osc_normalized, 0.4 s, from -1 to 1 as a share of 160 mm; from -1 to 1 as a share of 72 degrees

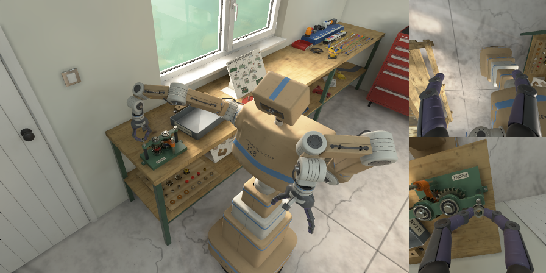R 393 -595 180, 0 0 -100, 97 -26 0, 12, tips 0 -13 145, 0 16 146. L 328 280 367, 0 0 -100, 0 -100 0, 126, tips 0 75 146, 0 -74 147. Base. Camera 876 429 1151, -51 -55 -66, -73 68 0

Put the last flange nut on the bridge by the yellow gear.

[0.005, 0.038, -0.123, 0.000, 0.000, 0.000, 1.00, 0.000, 0.000, 0.000, 0.000, 0.000, 0.000, 0.001, 0.002, -0.001, 0.000, 0.000, 0.000, -1.00, 0.000, 0.000, 0.000, 0.000, 0.000, 0.000, 0.000, 0.000, 0.000]
